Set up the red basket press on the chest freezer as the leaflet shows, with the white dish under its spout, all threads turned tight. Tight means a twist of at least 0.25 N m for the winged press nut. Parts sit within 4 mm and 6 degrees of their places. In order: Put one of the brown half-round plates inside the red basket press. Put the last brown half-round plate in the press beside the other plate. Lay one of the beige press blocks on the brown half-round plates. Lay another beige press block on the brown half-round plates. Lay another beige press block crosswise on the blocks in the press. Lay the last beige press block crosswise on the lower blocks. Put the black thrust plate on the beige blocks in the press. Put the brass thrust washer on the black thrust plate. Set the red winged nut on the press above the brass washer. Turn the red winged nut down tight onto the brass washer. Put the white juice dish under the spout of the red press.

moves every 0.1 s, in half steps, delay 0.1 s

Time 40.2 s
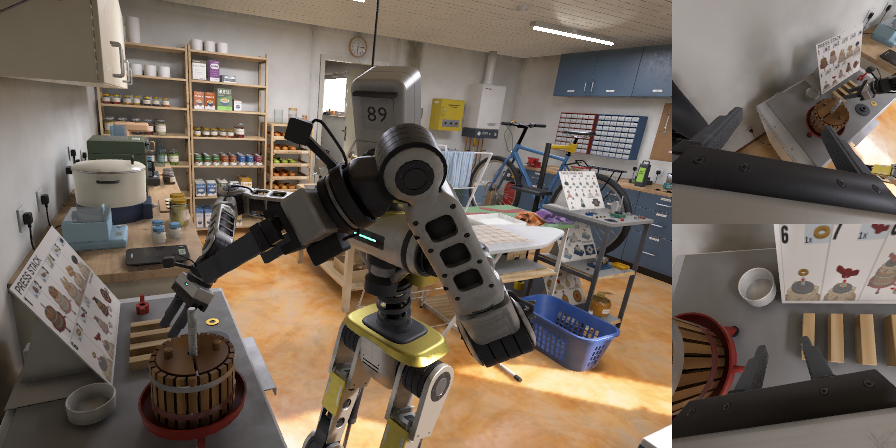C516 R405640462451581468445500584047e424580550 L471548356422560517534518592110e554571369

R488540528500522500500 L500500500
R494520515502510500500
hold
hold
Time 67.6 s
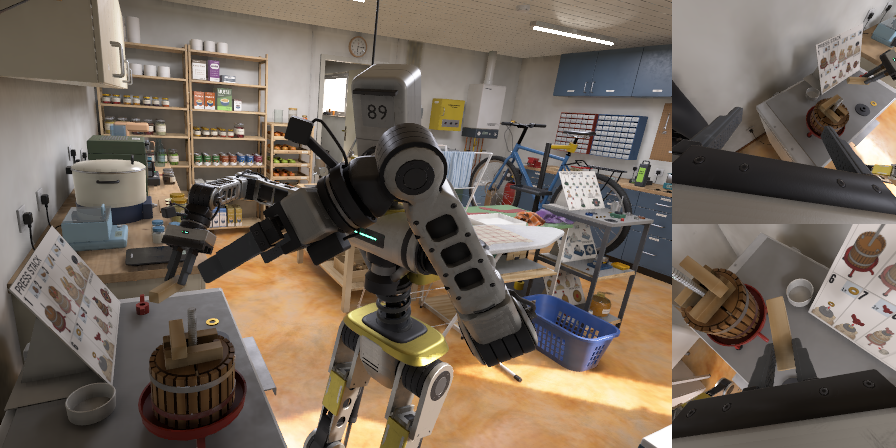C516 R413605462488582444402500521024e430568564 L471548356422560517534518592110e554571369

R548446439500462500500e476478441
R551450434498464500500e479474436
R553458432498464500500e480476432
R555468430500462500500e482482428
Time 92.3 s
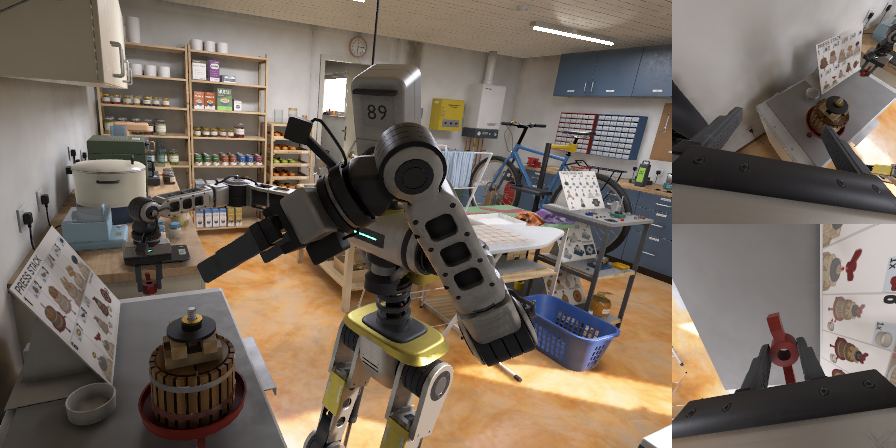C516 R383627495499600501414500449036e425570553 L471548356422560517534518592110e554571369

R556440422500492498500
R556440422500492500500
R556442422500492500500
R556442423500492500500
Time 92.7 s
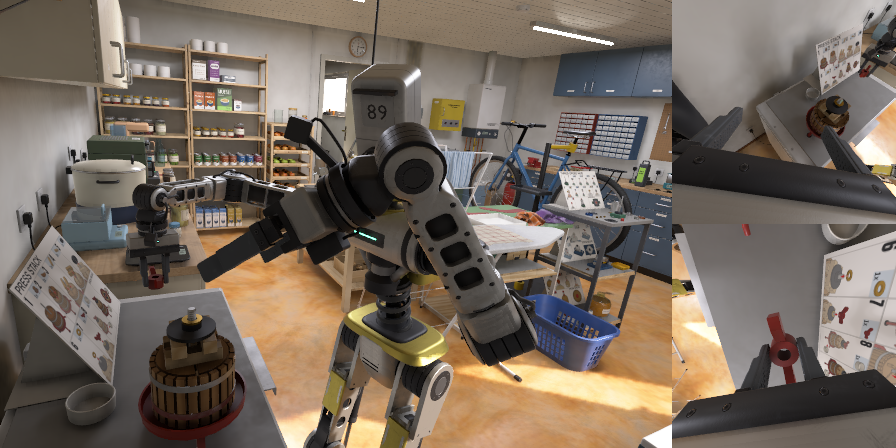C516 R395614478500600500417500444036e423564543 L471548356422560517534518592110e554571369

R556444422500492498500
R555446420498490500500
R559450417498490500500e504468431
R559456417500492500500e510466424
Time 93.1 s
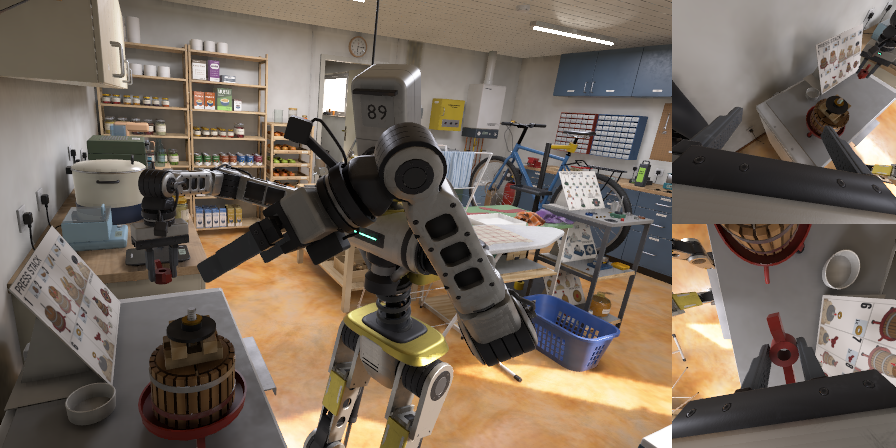C516 R407602460500600500421500438036e423558528 L471548356422560517534518592110e554571369

R561464415500492500500e515470417
R562470412500492500500
R562478410500492500500
R564484410498492500500
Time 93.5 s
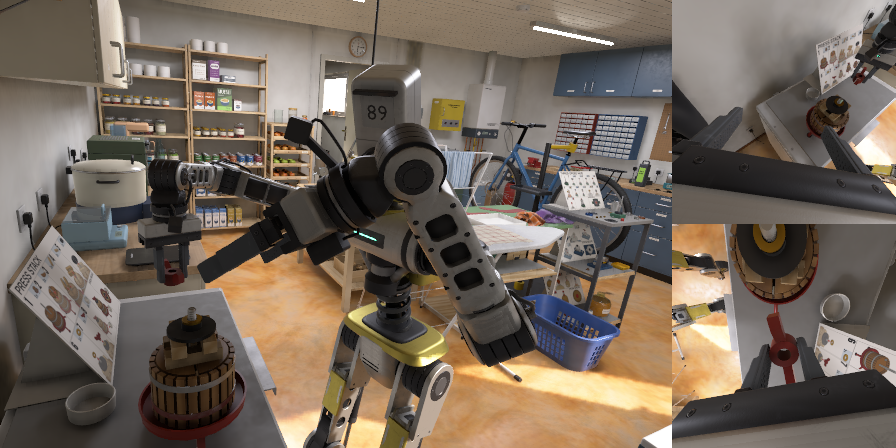C516 R420595441500600501425500434036e427553509 L471548356422560517534518592110e554571369

R563492414498492500500
R558496421500492500500
R544498437
R528498458498498500500
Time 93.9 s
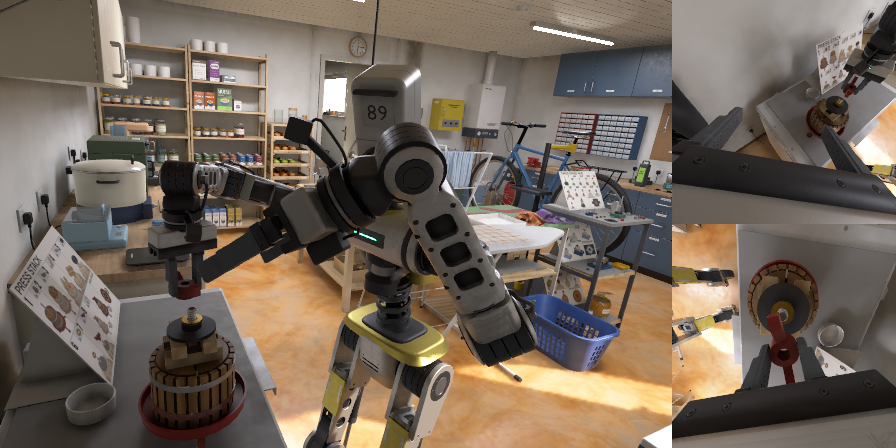C516 R433594423500600501429500429036e434552492 L471548356422560517534518592110e554571369

R513498480
hold
hold
hold
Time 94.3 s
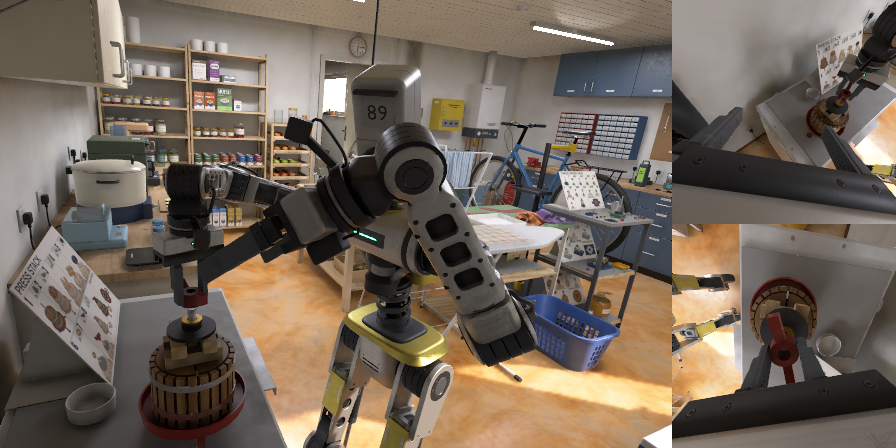C516 R436594419500600500429500429036e436552490 L471548356422560517534518592110e554571369

R500506502500498500500
R500514502502498500500
R498516502
R500514500
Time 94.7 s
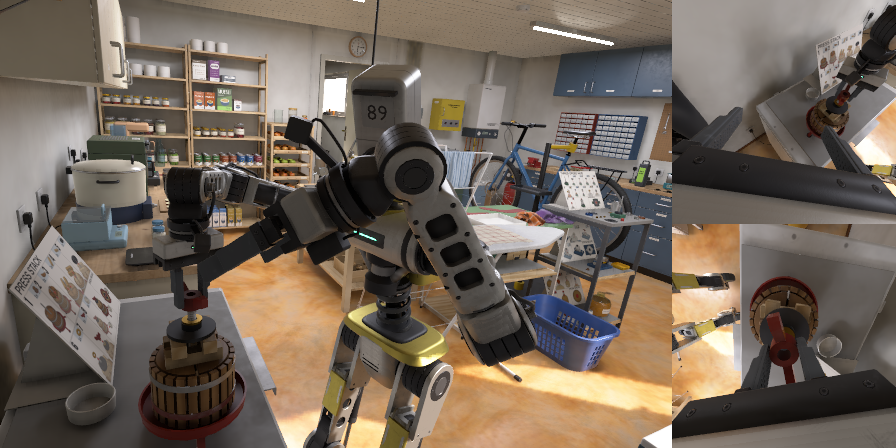C516 R436596419500600501430500428036e435553490 L471548356422560517534518592110e554571369

R500508500
hold
hold
R498500502500526500500
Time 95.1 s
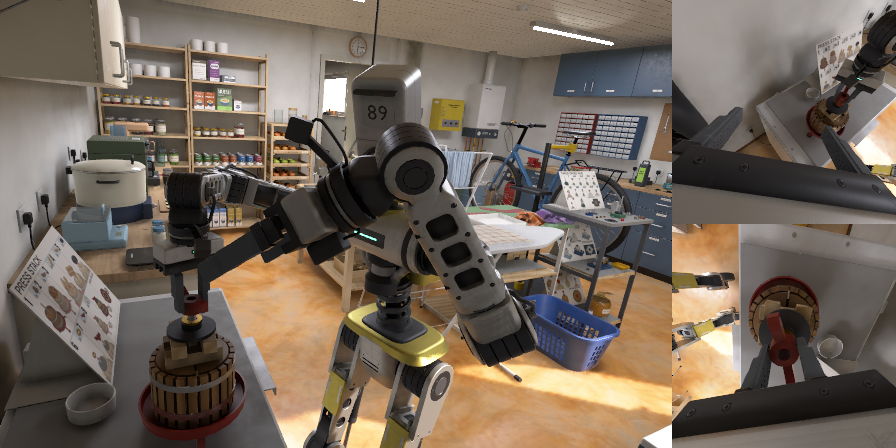C516 R436597419500600501430500428036e435554490 L471548356422560517534518592110e554571369

R498500502500552500500
R498500502500576500500
R498500502498592500500
R498500502498600500500
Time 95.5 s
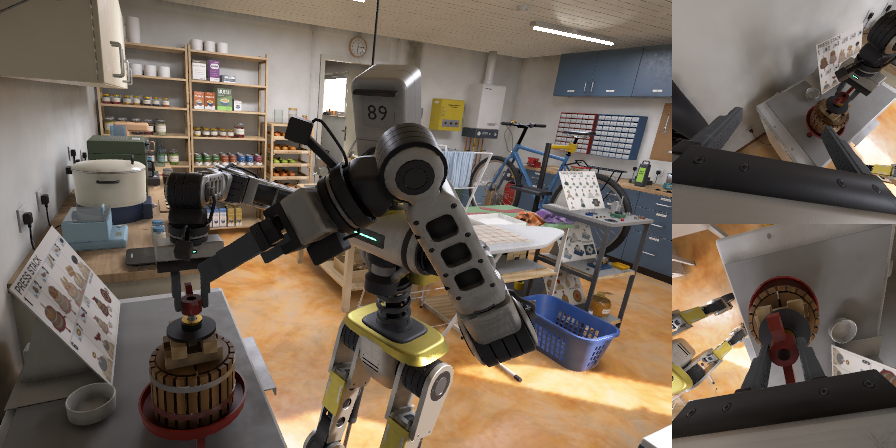C516 R436597419500600500404500473036e435553491 L471548356422559517534518592110e554571369

R498500502500600500500e503486504
R498500502500600500500
R498500502500598500500
R498500502500584500500
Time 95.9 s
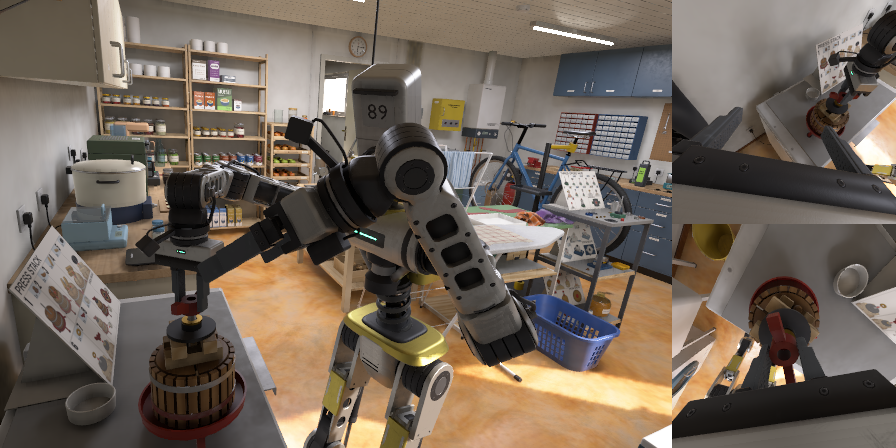C516 R436597419500600500411500545036e436551491 L471548356422559517534518592110e554571369

R498498502500566500500
R498496502500538500500
R498494502
hold
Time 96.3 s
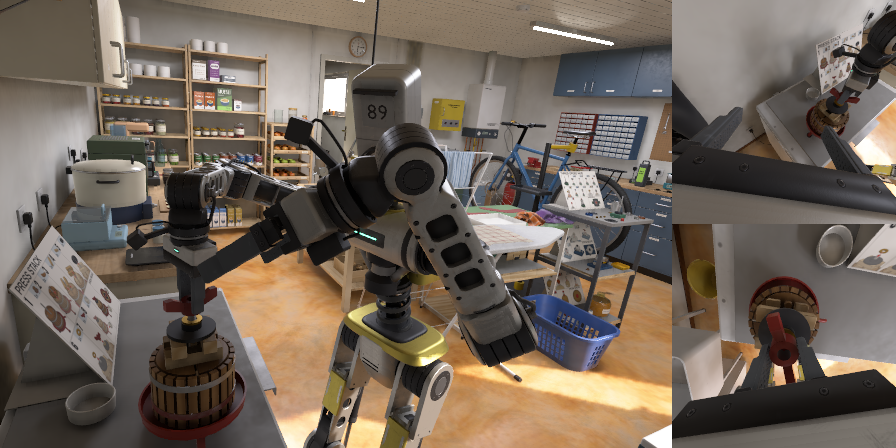C516 R436598419500600500428499570036e436550491 L471548356422560517534518592110e554571369

hold
R500492500500502500540
R504488499498500500540
R522490501498490500540
R543498504500480500528
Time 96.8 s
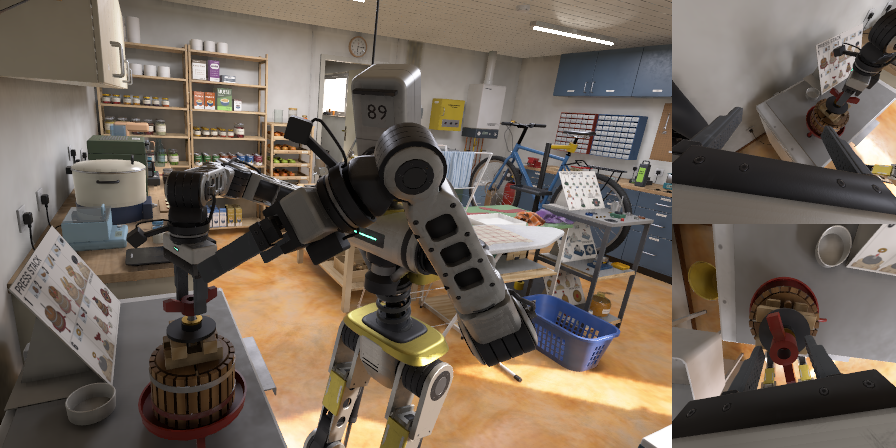C516 R436596419499600499428500569076e436549491 L471548356422560517534518592110e554571369

R552500513502474500500
R555500519500474500500
R562500509500474498500
R570502492500474498500
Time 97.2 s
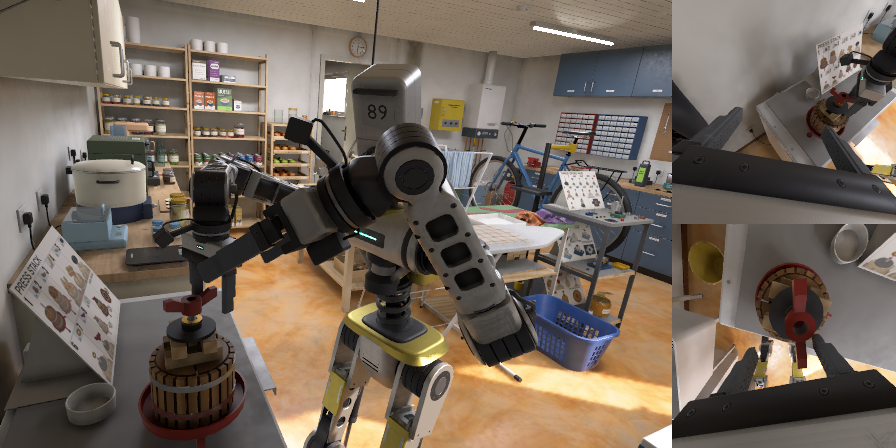C516 R448596422499600499416500555088e436548493 L471548356422560517534518592110e554571369

R561502463502474500500
R542502442500474500500
R507502434500474500500
R474502441500476500500
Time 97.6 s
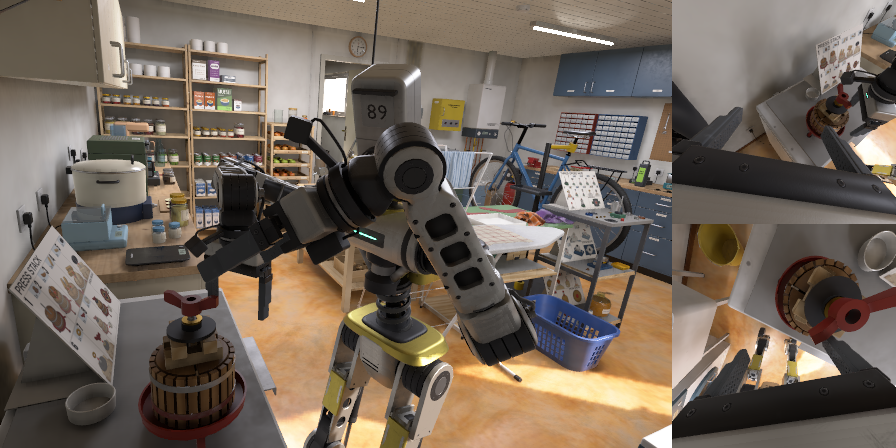C516 R459596413500600500407500537100e443549482 L471548356422560517534518592110e554571369

R444502463500476500500
R426502490498474500500
R423502525498474500500
R433502556500474500500
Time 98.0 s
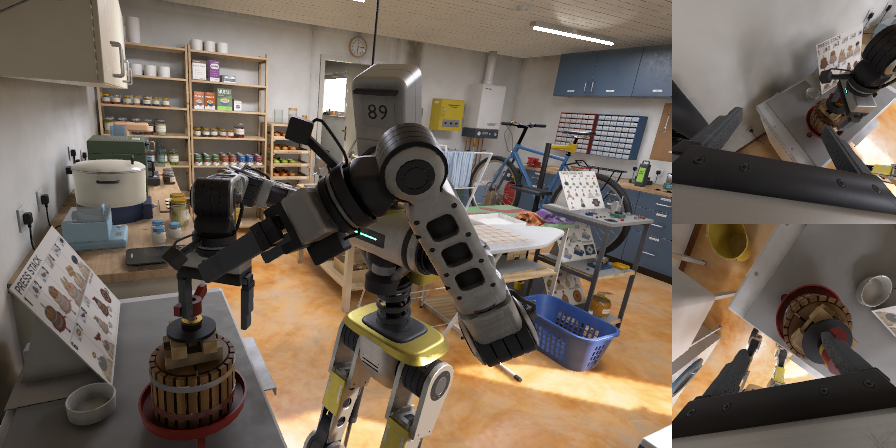C516 R446596407500600500402500519100e443552481 L471548356421559517534518592110e554571369

R461502580500474500500
R493500592500476500500
R528500587500476502500e460486578
R556500569500474500500
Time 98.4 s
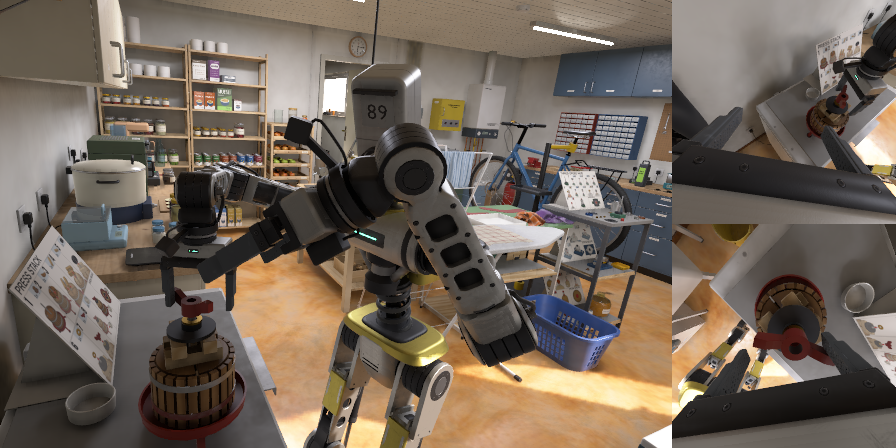C516 R441597425500600499400500500100e432551498 L471548356422559517534518592110e554571369

R574500538502476500500
R577502505502476500500
R567502470502474500500
R543500448502474498500
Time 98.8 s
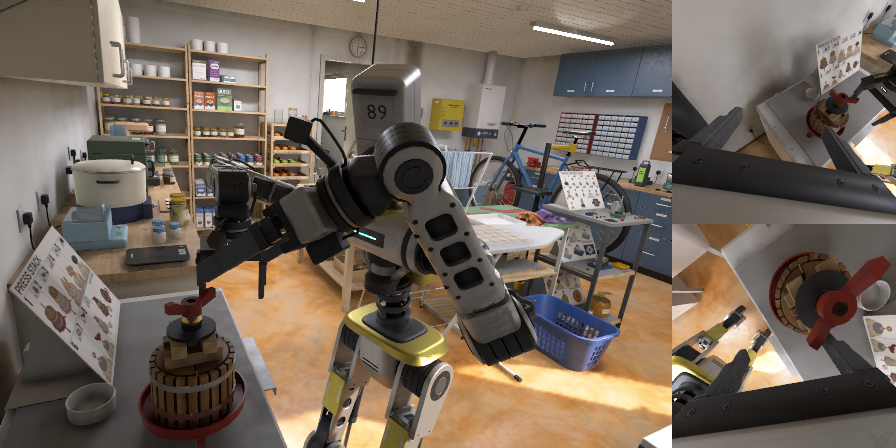C516 R455597430499600499402499480100e433549496 L471548356422560517534518592110e554571369

R509500434500476498500
R475502435500476500500
R441502456500474500500
R423502481498474500500
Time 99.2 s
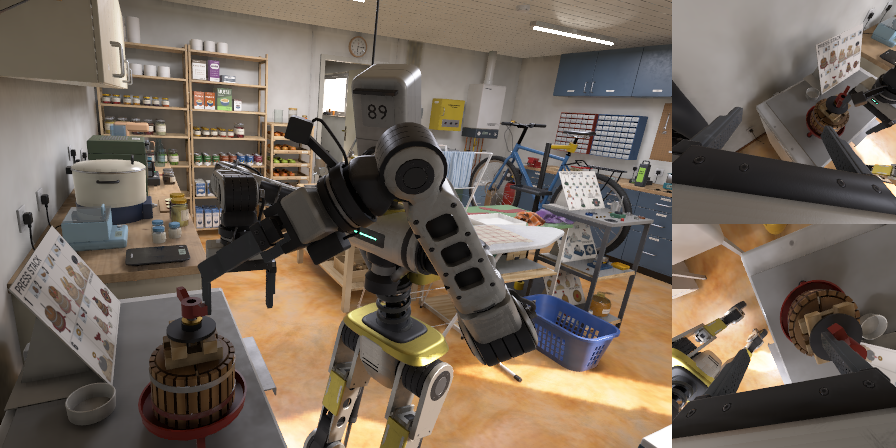C516 R455597417500600500407500462100e438552486 L471548356422560517534518592110e554571369

R415502516498474500500
R422502547500474500500
R446502574500476502500
R474502586498476502500
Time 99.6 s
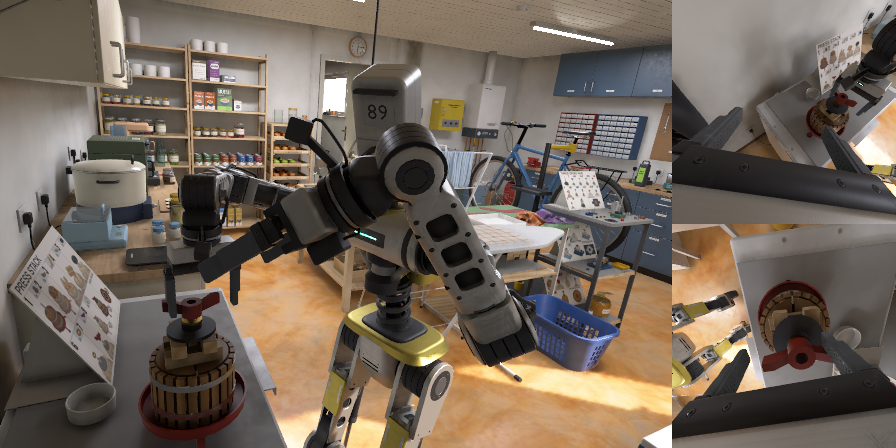C516 R438598423501600500417501445100e431554496 L471548356421559517534518592110e554571369

R510500585500476500500
R543500573502476500500e482494557
R563500544502474500500e495490525
R570500512502474500500
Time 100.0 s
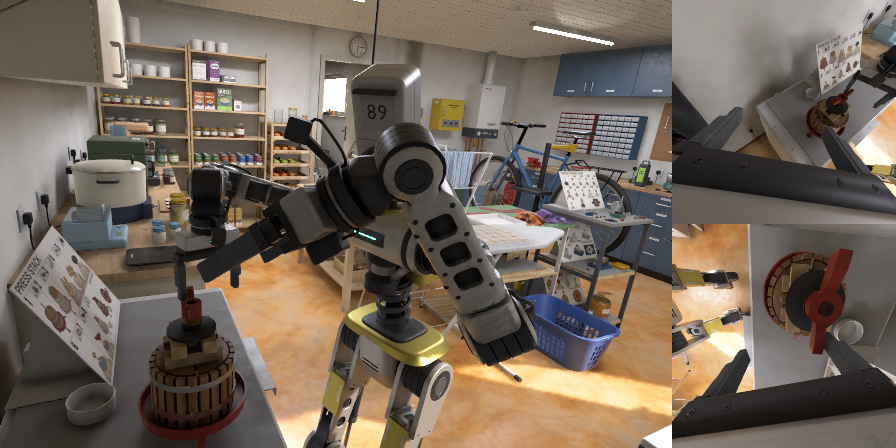C516 R442598439500600499429499430100e427553509 L471548356422560517534518592110e554571369

R563502475500476500500
R543502448500476500500
R510502430500474498500
R478502428500474498500
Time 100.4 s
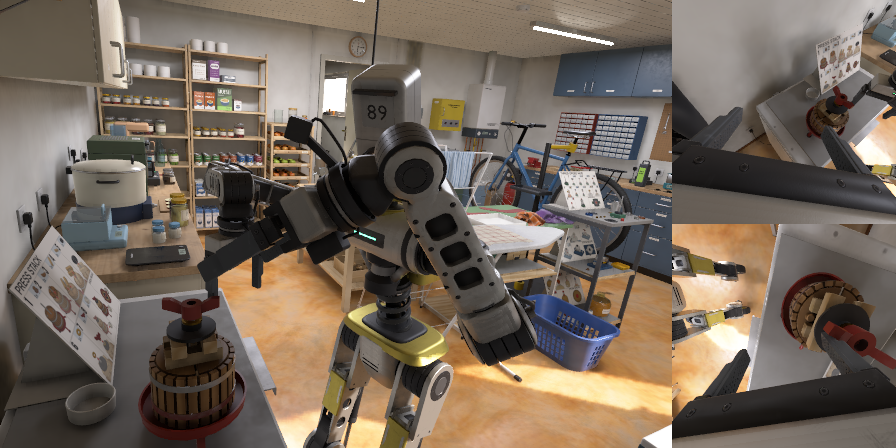C516 R453598432500600500443500418100e431553498 L471548356422560517534518592110e554571369

R444502443500474500500
R421502467500474500500
R409502501498474500500
R414502532498474502500
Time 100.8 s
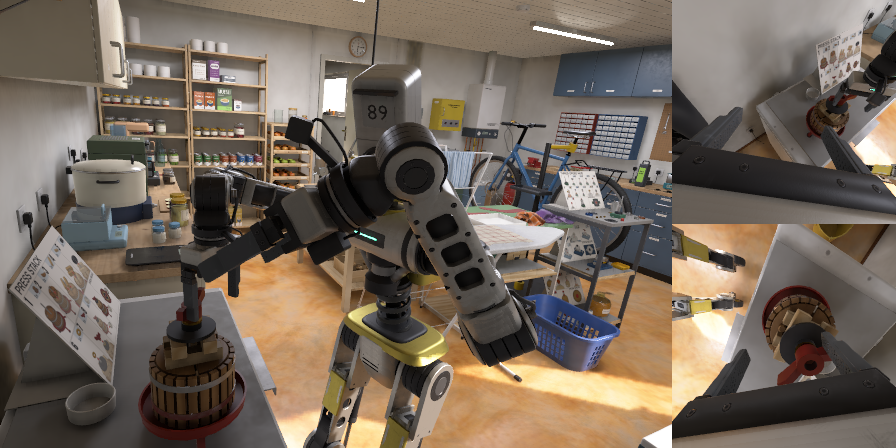C516 R441599422501600500461501408100e432556494 L471548356422560517534518592110e554571369

R432502560498476502500
R460502578500476500500
R497500581500476500500
R528500571500476502500
